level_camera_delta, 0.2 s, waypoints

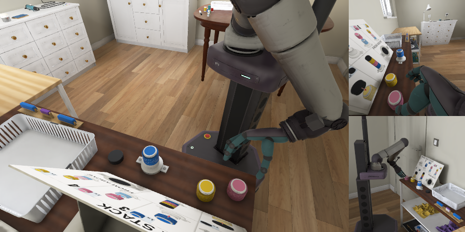R 182 444 285, -41 76 -50, -77 0 63, 80, tips 15 -1 124, 21 94 126, 5 95 125, -12 95 121, -28 93 107. Base. Camera 525, -1 67 74, 100 1 0

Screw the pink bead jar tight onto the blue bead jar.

R512501498500487500501t500500500i500501500m500500500l500500500 B500500500
